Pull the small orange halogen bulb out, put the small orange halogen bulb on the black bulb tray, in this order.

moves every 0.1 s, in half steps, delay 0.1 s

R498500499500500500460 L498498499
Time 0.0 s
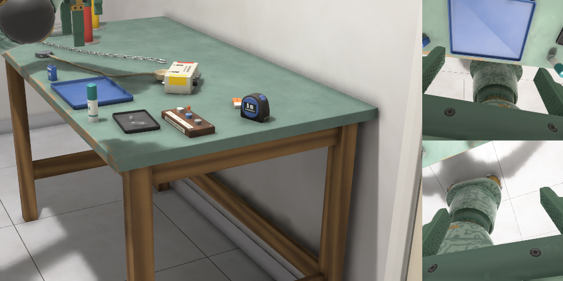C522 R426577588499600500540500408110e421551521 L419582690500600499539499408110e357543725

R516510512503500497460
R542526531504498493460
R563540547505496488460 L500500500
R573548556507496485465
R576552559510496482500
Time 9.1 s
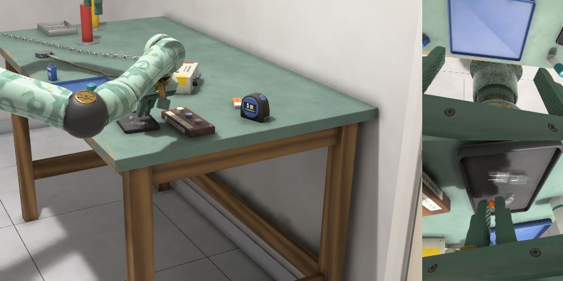C522 R455636637469582548416500446008e437604548 L419582689500600499539499408110e357543725

R497510500
R498508499
R500508500
hold
R498502499
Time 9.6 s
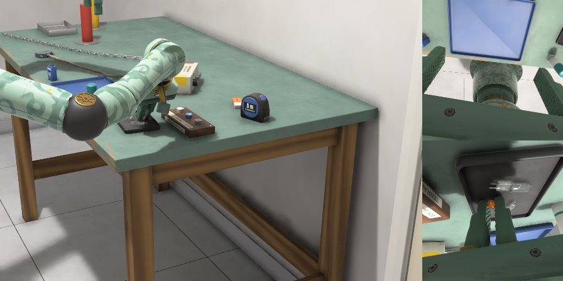C522 R455638637469582548416500446008e437605548 L419582689500600499539499408110e357543725

hold
R498498499
R500498500500500500510
hold
hold
R497498500
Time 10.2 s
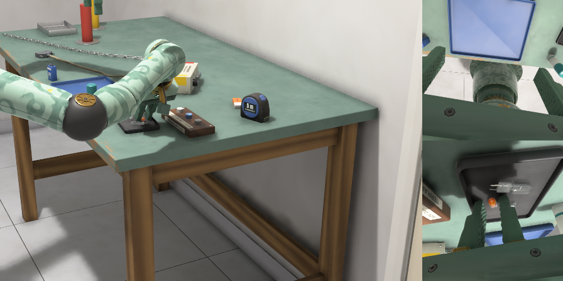C522 R455639637469582548416500446018e437605548 L419582689500600499539499408110e357543725

R497496500
R498486499
R501470496
R505444491
R507422485
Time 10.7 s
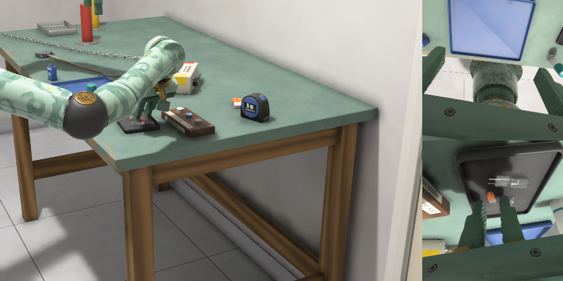C522 R455636637469582548416500446018e437604548 L419582689500600499539499408110e357543725

R510414479
R511418478
R511430481
R507448485
R504472490
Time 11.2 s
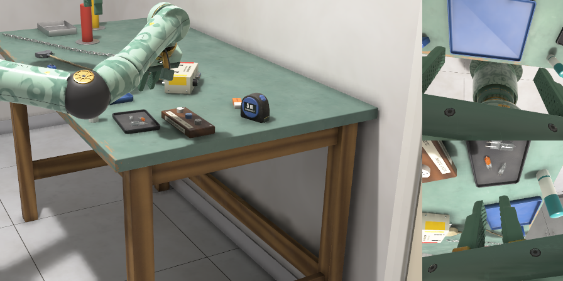C522 R458615632469582548416500446018e439592546 L419582689500600499539499408110e357543725

R501490496
hold
hold
R497498500
hold
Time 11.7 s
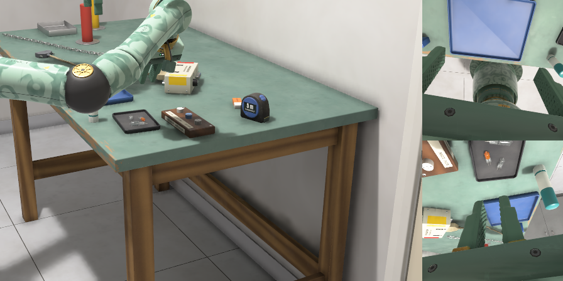C522 R459612631469582548416500446018e439590546 L419582689500600499539499408110e357543725

hold
hold
hold
hold
hold
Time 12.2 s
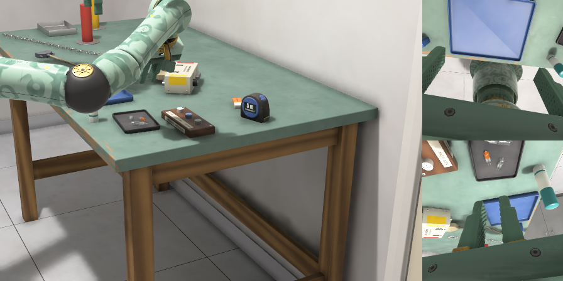C522 R459612631469582548416500446018e439590546 L419582689500600499539499408110e357543725

done
